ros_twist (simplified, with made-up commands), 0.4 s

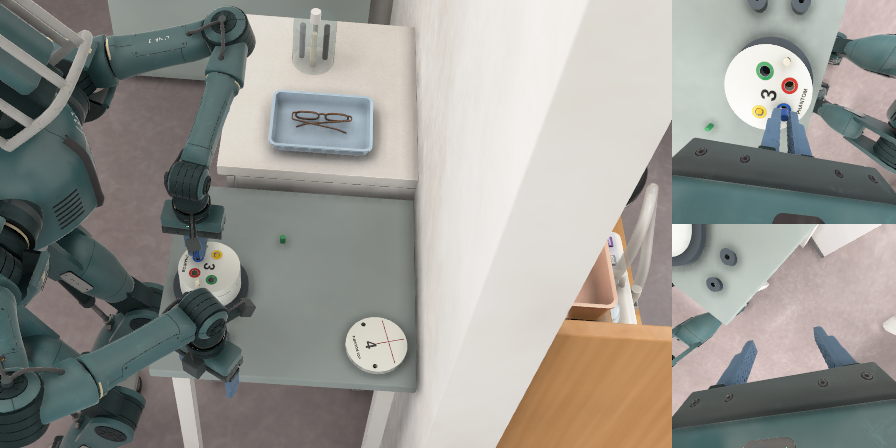R 412 -270 969, 1 0 -100, 90 -43 1, 80. L 325 16 923, 1 0 -100, -100 -2 -1, 11. Base. Camera 616 -941 2347, -2 60 -80, 99 12 7

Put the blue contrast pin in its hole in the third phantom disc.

right_twist: {linear: {x: 0.000, y: 0.000, z: 0.000}, angular: {x: 0.00, y: 0.00, z: 0.00}}
right_gripper: {position: 0.080}
left_twist: {linear: {x: 0.000, y: -0.002, z: -0.009}, angular: {x: 0.00, y: 0.00, z: 0.00}}
left_gripper: {position: 0.008}
cmd_vel: {linear: {x: 0.000, y: 0.000}, angular: {z: 0.000}}
